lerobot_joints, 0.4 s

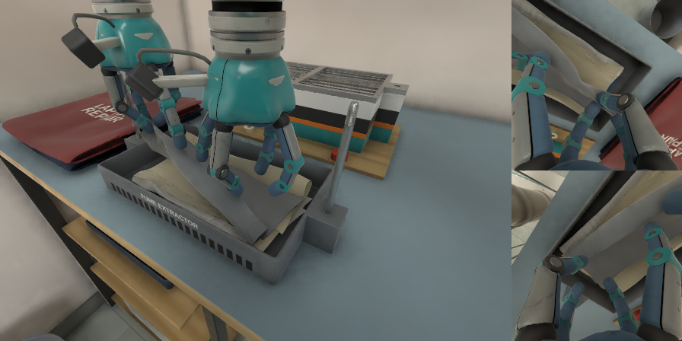R joints 83 10 -74 86 79 -88 114, 373 68 78, 0 1 -100, 92 -40 0, 31, tips 0 -23 123, 75 0 122, 0 22 123, -33 0 123. L joints 77 58 -76 108 -92 81 -151, 440 220 98, -1 -1 -100, -80 60 0, 0, tips 0 9 124, 75 0 122, 0 -3 117, -36 0 123. Torso joints 430. Base. Head 12 36. Camera 163 18 238, 80 16 -58, 20 -98 0
{"right_j1.pos": 82.6, "right_j2.pos": 9.8, "right_j3.pos": -74.5, "right_j4.pos": 86.0, "right_j5.pos": 79.1, "right_j6.pos": -88.3, "right_j7.pos": 114.5, "right_grip.pos": 25, "right_thumb_x.pos": 0.0, "right_thumb_y.pos": -23.3, "right_thumb_z.pos": 123.4, "right_index_x.pos": 75.1, "right_index_y.pos": 0.0, "right_index_z.pos": 122.0, "right_middle_x.pos": 0.0, "right_middle_y.pos": 21.5, "right_middle_z.pos": 123.1, "right_ring_x.pos": -33.1, "right_ring_y.pos": 0.0, "right_ring_z.pos": 122.9, "left_j1.pos": 76.5, "left_j2.pos": 58.0, "left_j3.pos": -76.4, "left_j4.pos": 107.6, "left_j5.pos": -92.0, "left_j6.pos": 81.0, "left_j7.pos": -151.5, "left_grip.pos": 0, "left_thumb_x.pos": 0.0, "left_thumb_y.pos": 8.6, "left_thumb_z.pos": 123.5, "left_index_x.pos": 75.1, "left_index_y.pos": 0.0, "left_index_z.pos": 121.7, "left_middle_x.pos": 0.0, "left_middle_y.pos": -2.6, "left_middle_z.pos": 117.1, "left_ring_x.pos": -36.2, "left_ring_y.pos": 0.0, "left_ring_z.pos": 123.3, "t1.pos": 429.7, "forward.pos": 0.0, "left.pos": 0.0, "turn_left.pos": 0.0, "pan.pos": 11.5, "tilt.pos": 35.5}

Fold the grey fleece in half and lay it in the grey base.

{"right_j1.pos": 83.4, "right_j2.pos": 9.6, "right_j3.pos": -74.1, "right_j4.pos": 85.6, "right_j5.pos": 79.8, "right_j6.pos": -88.6, "right_j7.pos": 108.6, "right_grip.pos": 25, "right_thumb_x.pos": 0.0, "right_thumb_y.pos": -23.5, "right_thumb_z.pos": 123.4, "right_index_x.pos": 75.1, "right_index_y.pos": 0.0, "right_index_z.pos": 121.8, "right_middle_x.pos": 0.0, "right_middle_y.pos": 21.8, "right_middle_z.pos": 123.2, "right_ring_x.pos": -33.2, "right_ring_y.pos": 0.0, "right_ring_z.pos": 123.1, "left_j1.pos": 78.0, "left_j2.pos": 57.7, "left_j3.pos": -75.5, "left_j4.pos": 106.5, "left_j5.pos": -90.4, "left_j6.pos": 82.5, "left_j7.pos": -152.1, "left_grip.pos": 0, "left_thumb_x.pos": 0.0, "left_thumb_y.pos": 0.6, "left_thumb_z.pos": 119.5, "left_index_x.pos": 75.8, "left_index_y.pos": 0.0, "left_index_z.pos": 121.5, "left_middle_x.pos": 0.0, "left_middle_y.pos": 7.2, "left_middle_z.pos": 110.5, "left_ring_x.pos": -36.0, "left_ring_y.pos": 0.0, "left_ring_z.pos": 123.7, "t1.pos": 429.7, "forward.pos": 0.0, "left.pos": 0.0, "turn_left.pos": 0.0, "pan.pos": 11.6, "tilt.pos": 35.5}
